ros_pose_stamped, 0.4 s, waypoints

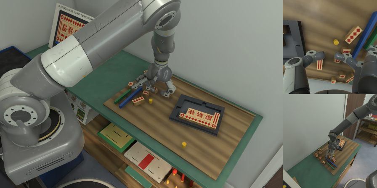R 581 170 69, -2 4 -100, -57 82 4, 27, tips 0 -27 158, 30 121 160, 0 23 160, -30 124 157. Camera 124 -485 805, 36 64 -68, 87 -49 0
pose: {position: {x: 0.5808, y: 0.1695, z: 0.0691}, orientation: {x: 0.298, y: -0.954, z: -0.020, w: 0.005}}
gripper: {position: 0.0266}
thumb: {thumb_x: 0.0000, thumb_y: -0.0268, thumb_z: 0.1576}
index: {index_x: 0.0303, index_y: 0.1209, index_z: 0.1604}
middle: {middle_x: 0.0000, middle_y: 0.0232, middle_z: 0.1596}
ring: {ring_x: -0.0303, ring_y: 0.1244, ring_z: 0.1572}

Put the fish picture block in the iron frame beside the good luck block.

pose: {position: {x: 0.5500, y: 0.2331, z: 0.0541}, orientation: {x: 0.300, y: -0.954, z: -0.024, w: 0.006}}
gripper: {position: 0.0273}
thumb: {thumb_x: 0.0000, thumb_y: -0.0264, thumb_z: 0.1577}
index: {index_x: 0.0303, index_y: 0.1256, index_z: 0.1558}
middle: {middle_x: 0.0000, middle_y: 0.0243, middle_z: 0.1601}
ring: {ring_x: -0.0303, ring_y: 0.1251, ring_z: 0.1569}
